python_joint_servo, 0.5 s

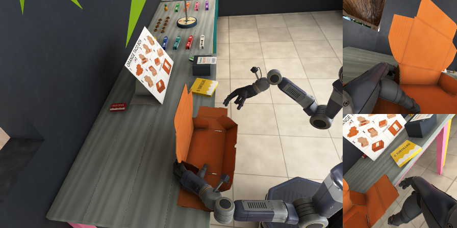R joints 40 14 -29 107 35 -74 63, 529 -170 28, 33 83 -46, 75 -52 -40, 88, tips 15 -5 124, 23 98 125, 6 99 125, -10 40 66, -21 39 60. L joints 32 20 -7 78 78 -56 -19, 601 231 20, 41 -81 -43, -90 -26 -36, 96, tips 33 14 121, 21 -105 124, 4 -107 125, -13 -107 122, -28 -105 102. Torso joints 446. Base. Camera 354 710 874, 37 -60 -70, -90 -42 -12
right.servo_j([0.697, 0.248, -0.507, 1.872, 0.614, -1.286, 1.102])
right.gripper.move(0.088)
right.move_thumb(0.015, -0.005, 0.124)
right.move_index(0.023, 0.098, 0.125)
right.move_middle(0.006, 0.099, 0.125)
right.move_ring(-0.010, 0.040, 0.066)
right.move_little(-0.021, 0.039, 0.060)
left.servo_j([0.550, 0.344, -0.128, 1.360, 1.368, -0.970, -0.336])
left.gripper.move(0.096)
left.move_thumb(0.033, 0.014, 0.121)
left.move_index(0.021, -0.105, 0.124)
left.move_middle(0.004, -0.107, 0.125)
left.move_ring(-0.013, -0.107, 0.122)
left.move_little(-0.028, -0.105, 0.102)
torso.move(0.446)
base.move(0.000, 0.000, 0.000)

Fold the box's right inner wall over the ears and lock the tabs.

right.servo_j([0.641, 0.104, -0.551, 1.913, 0.489, -1.111, 1.027])
right.gripper.move(0.094)
right.move_thumb(0.015, -0.008, 0.124)
right.move_index(0.024, 0.102, 0.125)
right.move_middle(0.006, 0.102, 0.125)
right.move_ring(-0.010, 0.041, 0.066)
right.move_little(-0.022, 0.039, 0.060)
left.servo_j([0.541, 0.334, -0.125, 1.342, 1.398, -0.951, -0.412])
left.move_thumb(0.012, 0.015, 0.120)
left.move_index(0.022, -0.108, 0.124)
left.move_middle(0.004, -0.106, 0.125)
left.move_little(-0.028, -0.104, 0.102)
